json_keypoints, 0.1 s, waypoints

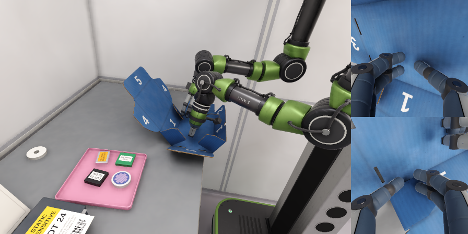R 470 -130 37, 25 41 -88, 12 89 45, 15, tips 0 -17 146, 12 14 146, -12 16 147. L 426 -34 26, 9 -49 -87, 19 86 -46, 13, tips 0 15 146, 12 -15 147, -12 -15 146. Base. Camera 412 665 512, 11 -84 -53, -98 -17 6
{"right": {"points": [440.0, -179.2, 142.8, 467.4, -145.2, 29.6, 471.7, -114.4, 45.3], "thumb": [0.0, -16.8, 146.0], "index": [11.5, 14.4, 146.4], "middle": [-11.5, 15.7, 146.5]}, "left": {"points": [416.0, 24.5, 130.4, 429.6, -19.6, 18.4, 423.2, -48.1, 33.7], "thumb": [0.0, 15.3, 145.5], "index": [11.5, -14.8, 146.7], "middle": [-11.5, -14.7, 146.5]}, "base": [0.0, 0.0, 0.000]}

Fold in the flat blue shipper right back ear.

{"right": {"points": [410.3, -221.3, 155.2, 442.6, -182.6, 44.9, 452.5, -155.1, 62.8], "thumb": [0.0, -17.3, 146.1], "index": [11.5, 15.4, 146.6], "middle": [-11.5, 15.4, 146.6]}, "left": {"points": [415.9, 25.0, 124.9, 431.0, -10.5, 8.4, 421.0, -55.5, 32.3], "thumb": [0.0, 34.2, 149.5], "index": [11.5, -14.9, 147.0], "middle": [-11.5, -15.0, 146.8]}, "base": [0.1, 0.0, 0.000]}
